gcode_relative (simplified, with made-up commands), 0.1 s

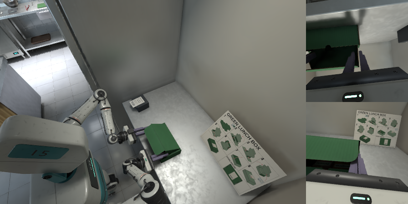R 537 -49 100, 95 -5 -32, -7 -100 -4, 2. L 509 161 115, 94 -1 -33, 0 100 -4, 18. Base. Camera 350 -320 1066, 25 57 -78, 89 -46 -4

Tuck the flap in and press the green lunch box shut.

T1 G91 G1 X0.0 Y0.0 Z0.0 A0.0 B0.0 C0.0 S0.0
T2 G91 G1 X1.8 Y16.0 Z6.8 A0.6 B1.0 C-1.0 S20.6
